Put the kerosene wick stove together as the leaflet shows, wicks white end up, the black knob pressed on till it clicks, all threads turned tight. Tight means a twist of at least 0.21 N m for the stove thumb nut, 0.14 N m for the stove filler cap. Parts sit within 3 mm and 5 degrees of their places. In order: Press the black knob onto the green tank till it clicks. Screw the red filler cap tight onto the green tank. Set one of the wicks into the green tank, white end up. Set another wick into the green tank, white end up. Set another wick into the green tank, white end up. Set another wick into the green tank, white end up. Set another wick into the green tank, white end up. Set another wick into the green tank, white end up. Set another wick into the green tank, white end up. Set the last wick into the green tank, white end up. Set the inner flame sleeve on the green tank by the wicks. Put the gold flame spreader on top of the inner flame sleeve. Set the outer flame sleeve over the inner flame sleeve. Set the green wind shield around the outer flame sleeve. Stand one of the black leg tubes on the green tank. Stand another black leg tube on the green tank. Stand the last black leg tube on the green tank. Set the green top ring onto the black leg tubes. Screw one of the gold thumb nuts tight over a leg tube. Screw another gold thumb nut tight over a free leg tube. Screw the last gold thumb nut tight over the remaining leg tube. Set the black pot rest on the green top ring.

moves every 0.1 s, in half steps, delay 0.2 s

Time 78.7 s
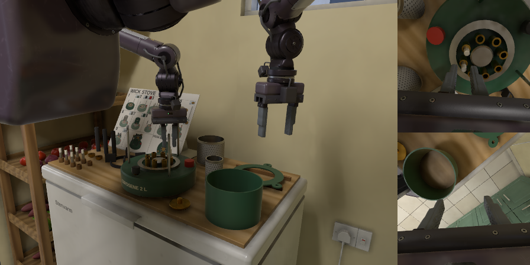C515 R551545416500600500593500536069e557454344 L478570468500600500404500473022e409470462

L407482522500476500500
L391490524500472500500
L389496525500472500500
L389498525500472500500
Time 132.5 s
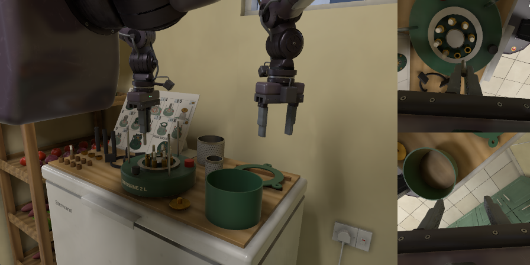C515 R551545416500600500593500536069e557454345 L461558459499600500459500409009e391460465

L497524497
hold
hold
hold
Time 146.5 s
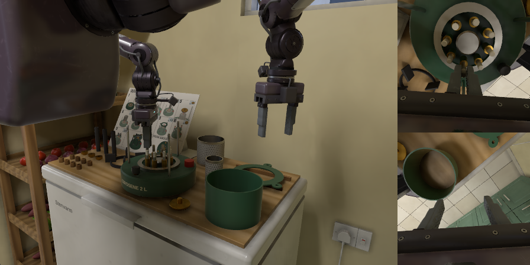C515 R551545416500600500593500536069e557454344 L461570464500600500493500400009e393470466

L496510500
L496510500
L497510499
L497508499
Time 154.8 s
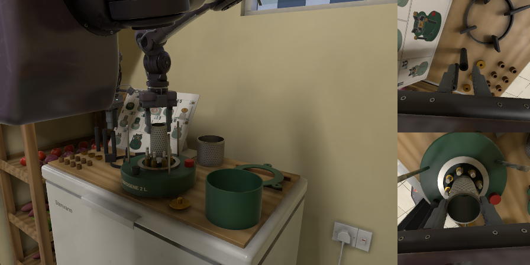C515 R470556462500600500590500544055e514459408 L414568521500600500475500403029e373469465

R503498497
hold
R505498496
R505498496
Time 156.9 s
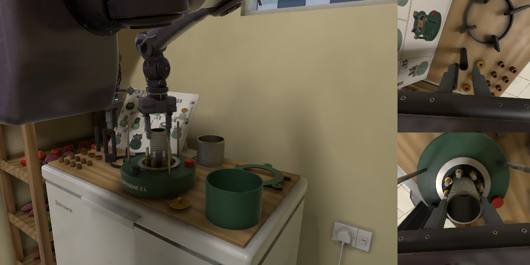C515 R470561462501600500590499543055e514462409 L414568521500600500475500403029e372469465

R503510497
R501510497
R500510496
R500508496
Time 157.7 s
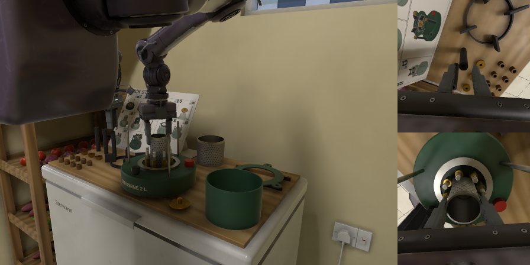C515 R470565462501600500590499543055e513465410 L414568521500600500475500403029e372469465

hold
hold
hold
hold
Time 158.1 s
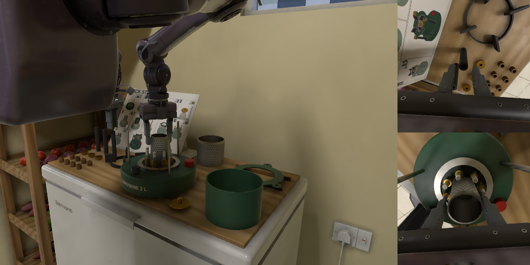C515 R470565462500600500590500543060e514465409 L414568521500600500475500403029e373469465

hold
R503498497
R503492497
R501472497
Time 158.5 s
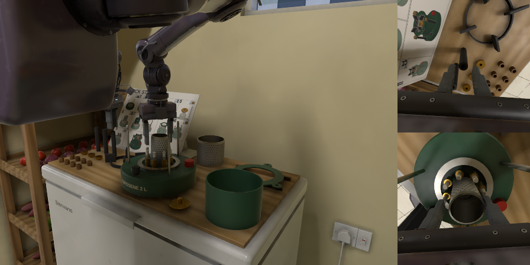C515 R470565462500600501590500543066e514465409 L414568521500600500475500403029e373469465

R500454496e496468495
R501452491e498468494
R506462483500498500500
R520480458500492500500
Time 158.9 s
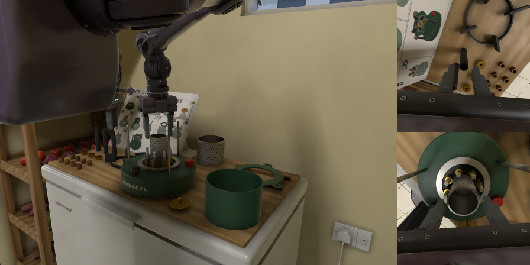C515 R470559462500600501590500543066e514461408 L414568521500600500475500403029e372469465

R535498432500488500500
R545514413500484500500
R548526404500484500500
R546538404500484500500e558508457
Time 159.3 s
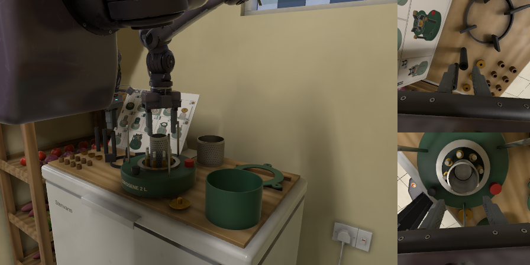C515 R474556454500600501588500548066e522457403 L413568521500600500475500403029e373469465

R543546408498484501500e549514461
R539558415498484501500e544524465
R535570426500486500500e536534473
R525578445500490500500e523542487
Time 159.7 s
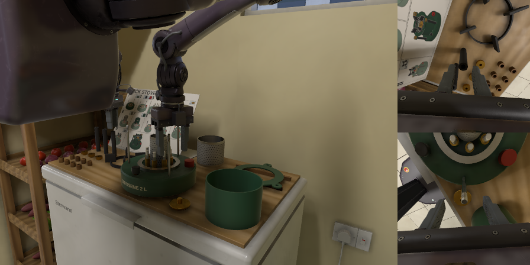C515 R486565431500600500580500560066e536459393 L414568521500600500475500403029e373469465

R516582465500494500500e514558497
R509570484e507562501
R502550495e501550504
R501524497
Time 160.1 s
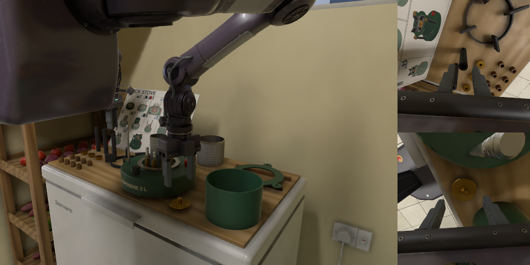C515 R490583421500600500576500565066e542468390 L414568521500600500475500403029e373469465

R499506498
hold
hold
R501498497
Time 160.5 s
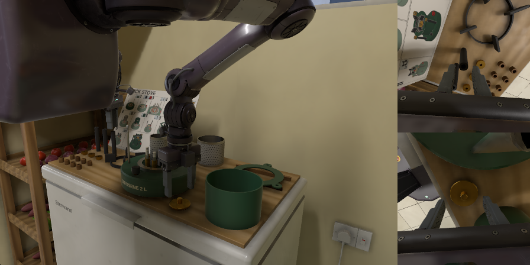C515 R491588421500600500576500565066e542475390 L414568521500600500475500403029e373469465

hold
R499498498
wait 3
R499516498500500500464
R500532500500498500500
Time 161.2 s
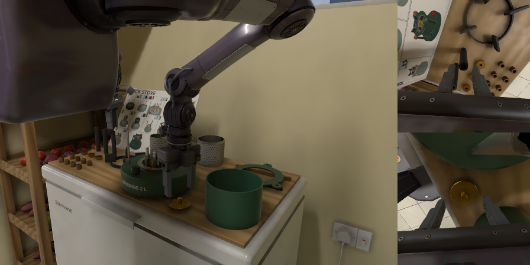C515 R490588421500600500576500565066e542475390 L414568521500600500475500403029e373469465

R502536499e495532504
R501530497500500500500e499536498
R500518496e502528495
hold
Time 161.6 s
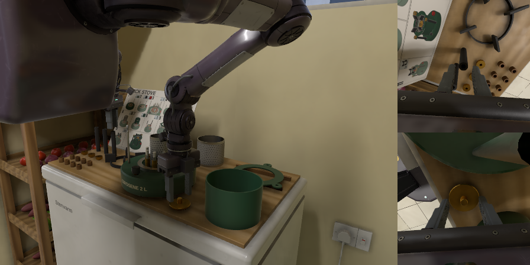C515 R490593422500600500575500566045e541479391 L414568521500600500475500403029e373469465

hold
hold
R501498497500500500479
hold
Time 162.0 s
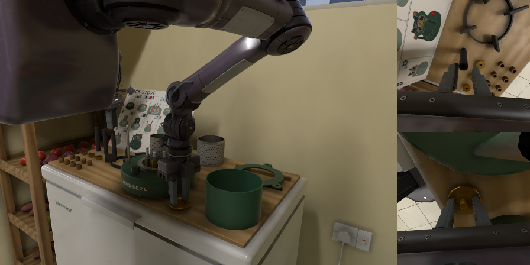C515 R490596421500600500575500566030e542482390 L414568521500600500475500403029e373469465

hold
hold
hold
hold
hold
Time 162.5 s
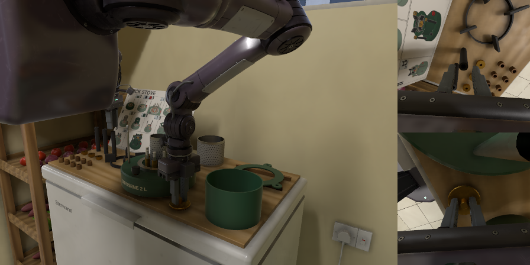C515 R490596421500600500575500566013e542482390 L414568521500600500475500403029e373469465

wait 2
R499492498
R499474498
R502452499
R505430507
R511414517500502500500
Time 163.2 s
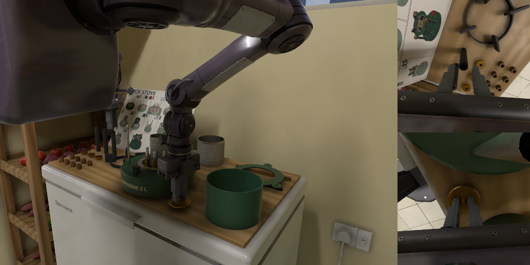C515 R490593421500600500575500566013e542481390 L414568521500600500475500403029e373469465

R517412536500506500500e500450496
R521418554500508500500e493450503
R518424568500508500500
R513430575500510500500
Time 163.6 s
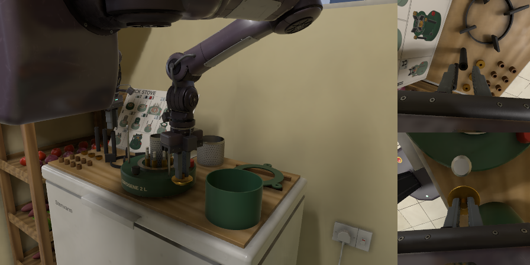C515 R492576426500600500577500564013e544471387 L414568521500600500475500403029e373470465

R499436578500512500500
R482442580500514500500e449474546
R461450576500514500500e433460553
R440456567501514497500e423472556
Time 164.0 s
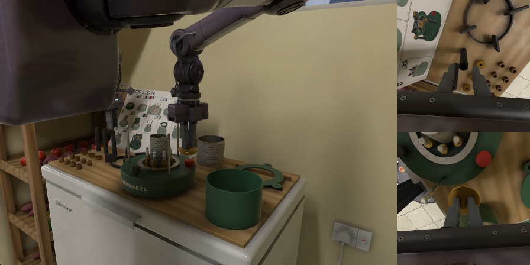C515 R495562441500600500581500559013e540463391 L414568521500600500475500403029e373469465

R423466554502514499500e422486553
R415478540500512500500e419484545
R428492524500510500500e430490534
R446504511502506499500
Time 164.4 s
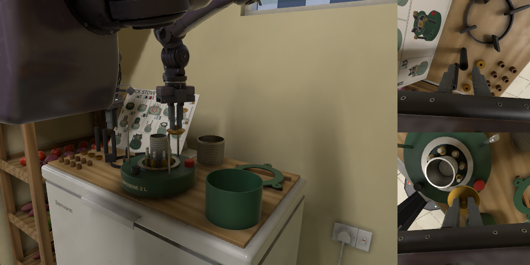C515 R485552457500600500587500550013e524457402 L414568521500600500475500403029e372469465

R472516505503502501500
R493522499
R502516495
hold
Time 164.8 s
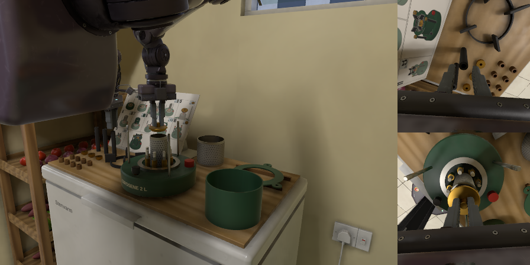C515 R470552463501600500590499544013e514457408 L413568521500600500475500403029e372469465

hold
hold
hold
R501498497
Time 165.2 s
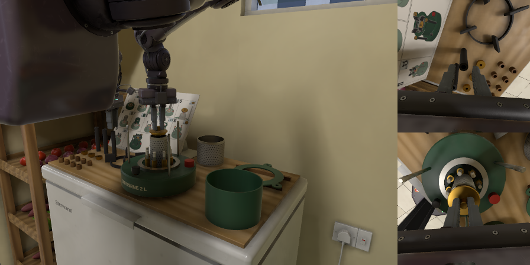C515 R470554463500600500590500544013e514458408 L414568521500600500475500403029e372469465

R501500497
R501502497500502500500
R501504497
R500504496
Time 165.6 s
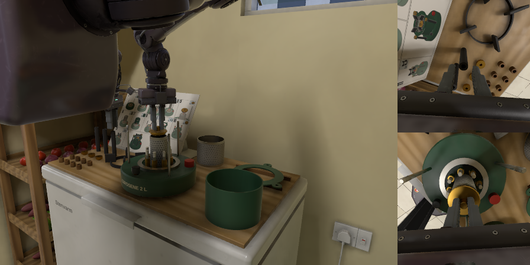C515 R470554463500600500590500544013e514458408 L414568521500600500475500403029e372469465

R500506496
R502508495
R502508495
R500510496
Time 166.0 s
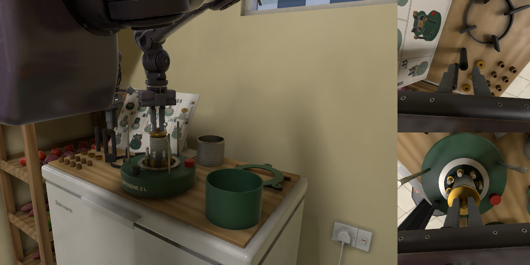C515 R470556463500600500590500543013e514459408 L414568521500600500475500403029e372469465

hold
hold
R501498497
hold
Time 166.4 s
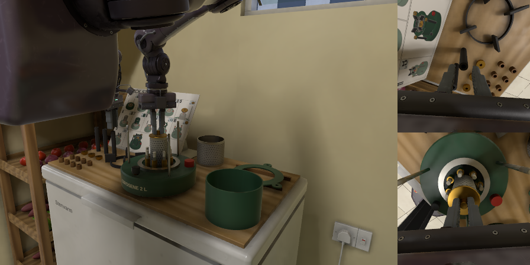C515 R470557463500600500590500543013e514460409 L414568521500600500475500403029e372469465

R501498497501500502517
hold
R500500496500500500500
hold
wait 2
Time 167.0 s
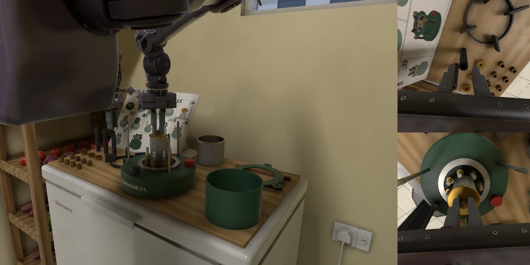C515 R470558463500600500590500543016e514460408 L414568521500600500475500403029e372469465

hold
R503496497
R503492497
R500476496
R501458497
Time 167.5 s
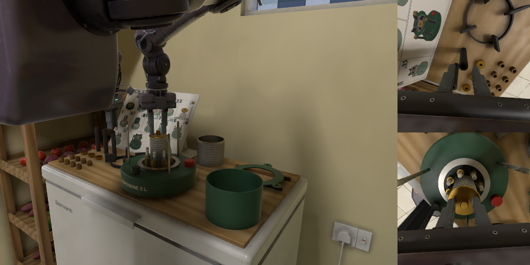C515 R470558463500600500590500543030e514460408 L414568521500600500475500403029e372469465

R513452506503504501500
R528456517505508502500
R551468536508516503500e517488489
R573482555513522506500e522498489
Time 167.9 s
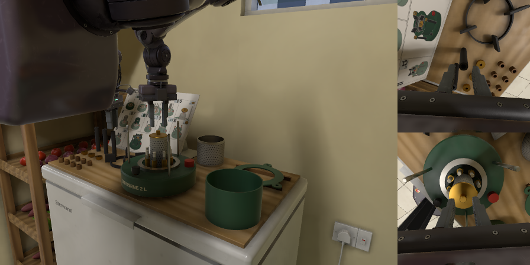C515 R471550463500600501591500542030e515457407 L414568521500600500475500403029e372469465

R586496565515526505500e524512490
R588508564517526504500e520522496
R586514565517526504500e514524499
R585518563518526502500
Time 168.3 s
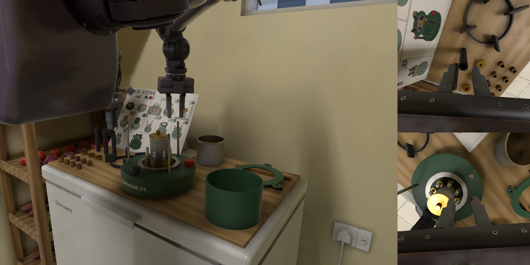C515 R485546475497600509596500528030e521456404 L414568521500600500475500403029e373469465

R585522563518526502500
R585526561518524502500
R585532561517524500500
R584538559517524500500
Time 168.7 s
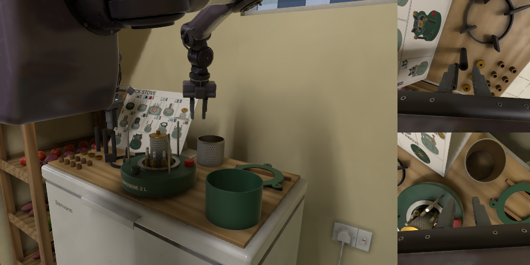C515 R504550490498597522600500508030e524462404 L414568521500600500475500403029e372469465

R575548554514522499500
R565556545512520497500
R539552528510514498500
R514544509
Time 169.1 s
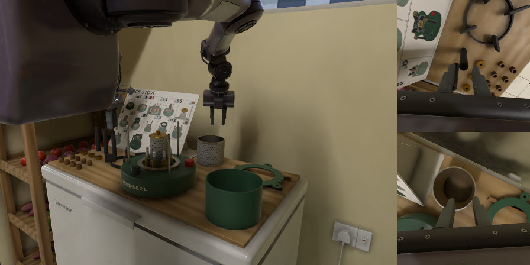C515 R523559504503594533600500490030e520473407 L414568521500600500475500403029e372469465

R501526497
R497508493
hold
hold
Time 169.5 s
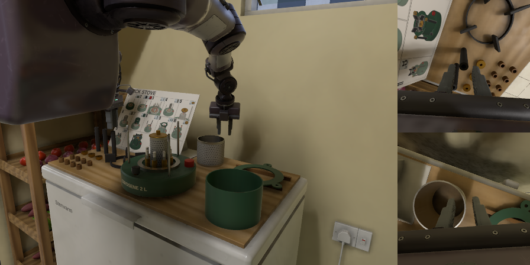C515 R528569509506593536599500484030e513483410 L414568521500600500475500403029e372469465

R498500490
hold
R500504489500500500490
R499516487
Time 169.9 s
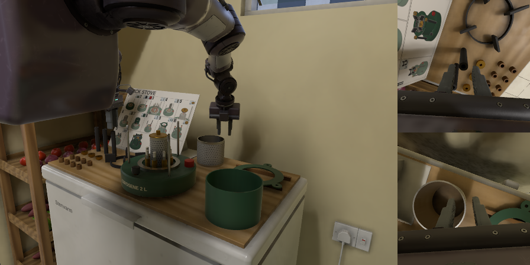C515 R528569509506593537599500484030e513483410 L414568521500600500475500403029e372469465

R499526487502500499500
R499532487
R500532489e476528505
R501530491
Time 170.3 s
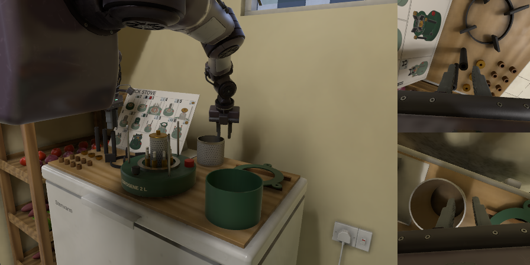C515 R528573508506593537599500484030e513485410 L414568521500600500475500403029e372469465

R499518492
R498508490
hold
hold
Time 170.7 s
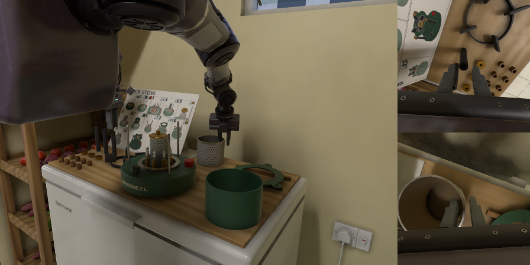C515 R528579508506593537599500484020e510489410 L414568521500600500475500403029e372469465

hold
hold
R500498489500500500480
hold
hold
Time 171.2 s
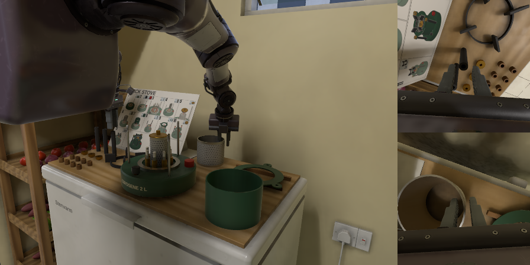C515 R528580508506593537599500484020e510490410 L414568521500600500475500403029e372469465

hold
hold
R498496490
hold
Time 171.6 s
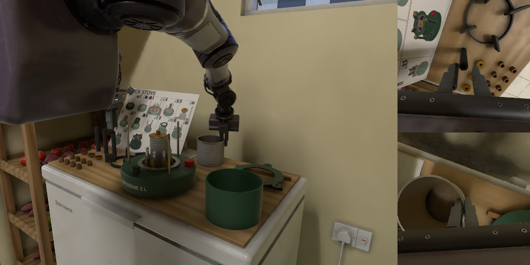C515 R528580508506593537599500484004e510490410 L414568521500600500475500403029e372469465

hold
R500494489
R500490489
R501468487
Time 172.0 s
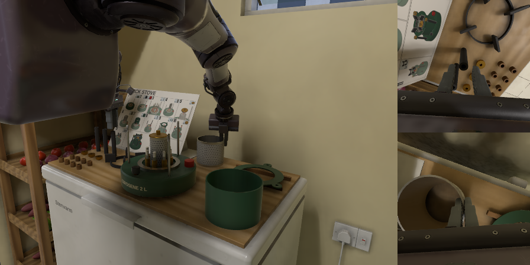C515 R528580508506593537599500484004e510490411 L414568521500600500475500403029e372469465

R500446478
R500430461
R496424446
R491420435
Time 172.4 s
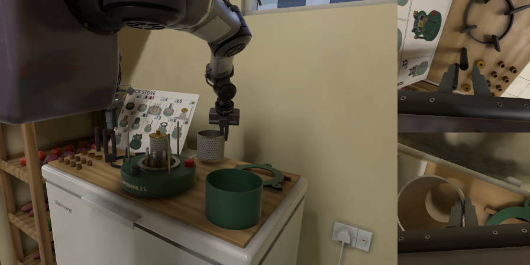C515 R528572506507593537599499484004e517484409 L414568522500600500475500403029e372469465

R485420424
R479422420
R474426418
R464428420
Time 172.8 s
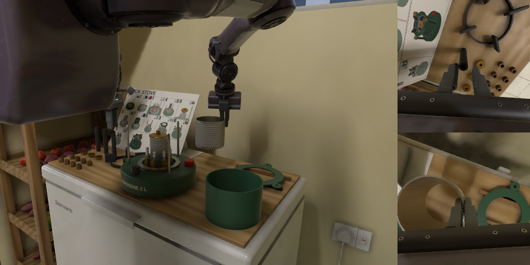C515 R526555492507592538599499484004e535470397 L414568521500600500475500403029e372469465

R454432423
R443438428
R431442435e503466481
R417452443e487462501
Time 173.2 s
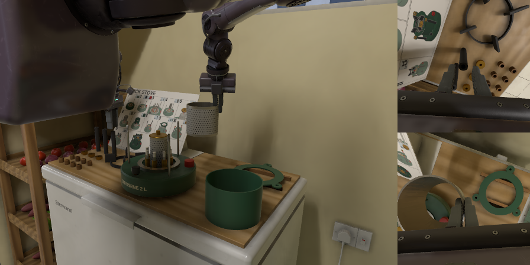C515 R518539475507592538599499484004e545461384 L414568521500600500475500403029e372469465

R405466450e477470518
R401490462e470484533
R403516474e466500544
R422544482e464516549
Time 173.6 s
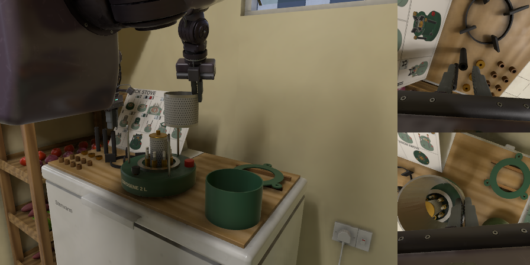C515 R502530464507592538599499484004e544454382 L414568521500600500475500403029e372469465

R446570489e476538542
R470572495e488550530
R490560496
R498536494
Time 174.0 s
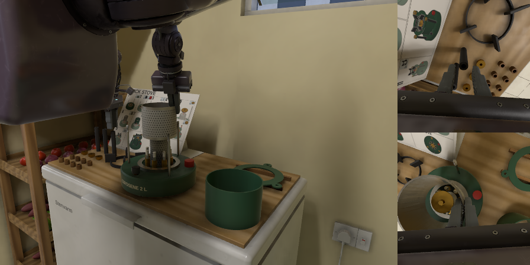C515 R484542461507593537599499484004e537457392 L413568521500600500475500403029e373469465

hold
hold
R501496497
hold
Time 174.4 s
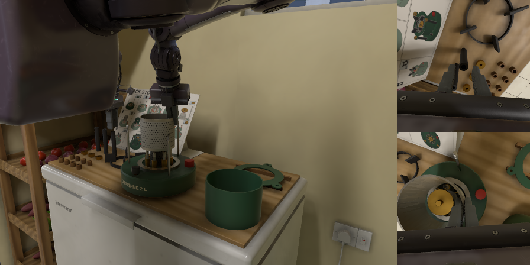C515 R483548461506593537599500484004e536463394 L414568521500600500475500403029e372469465

R503508501
R503524503
R501534504
R500536500
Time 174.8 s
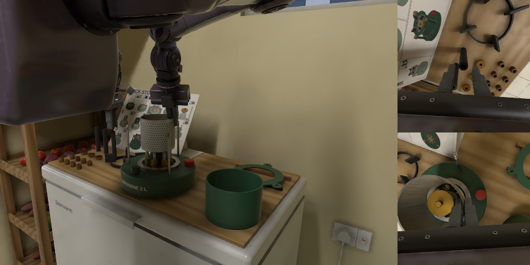C515 R483550461506593537599500484004e536463394 L414568521500600500475500403029e372469465

R501536497
R500534496
R500522496e499512503
Re497502503
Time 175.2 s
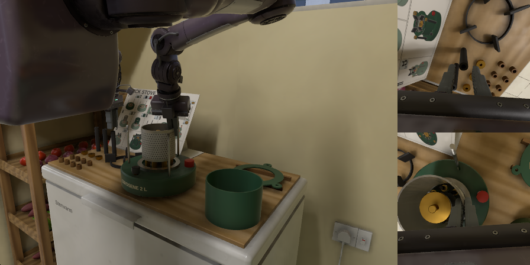C515 R483558462506593537599499484004e536468396 L414568521500600500475500403029e372469465

R501498497
R499496498501500502500
hold
hold
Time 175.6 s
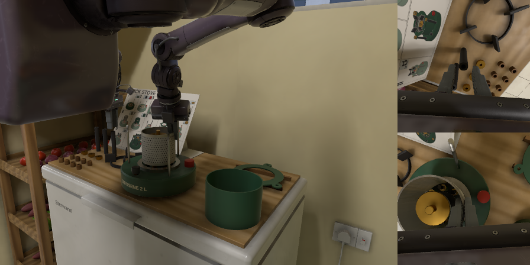C515 R483561462506593537599500484004e535469396 L414568521500600500475500403029e372469465

R500500496
R500502496
hold
R501502497
R501504497
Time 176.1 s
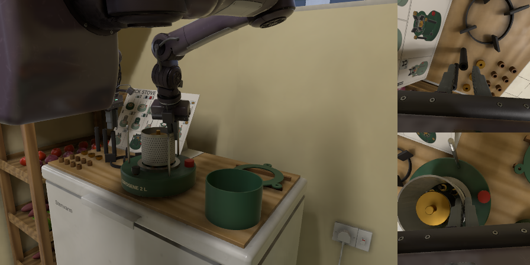C515 R483561462506593537599500484004e536469396 L414568521500600500475500403029e372469465

R500506496
R500508496
R501510497
R501510497
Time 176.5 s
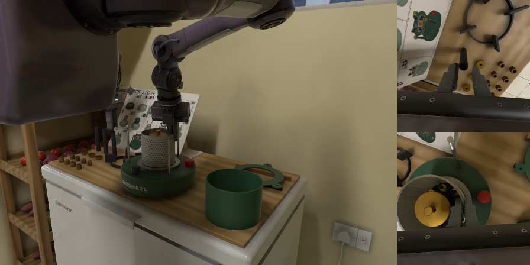C515 R483562462506593537599500484004e536470396 L414568521500600500475500403029e372469465

R500508496
hold
hold
R501498497502500499510
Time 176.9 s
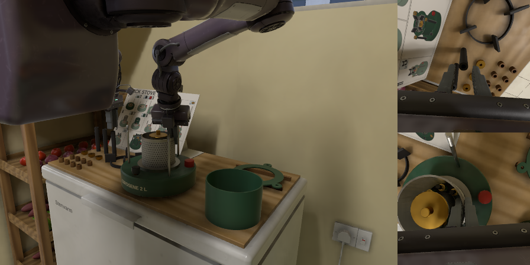C515 R483565462506593537599500484004e535472397 L414568521500600500475500403029e372469465

R501498497502502499506
R501498497500500500500
hold
hold
